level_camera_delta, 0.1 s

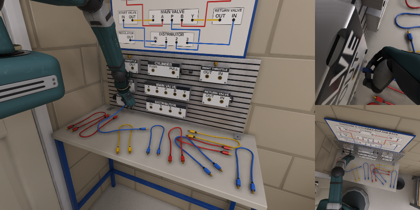R -177 400 928, -38 64 66, 63 71 -33, 1, tips 12 35 106, 19 56 108, 7 45 63. Camera 466, 1 39 92, 100 -2 0

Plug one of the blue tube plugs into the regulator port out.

R503497502501501500499t508517488i504484488m500500500
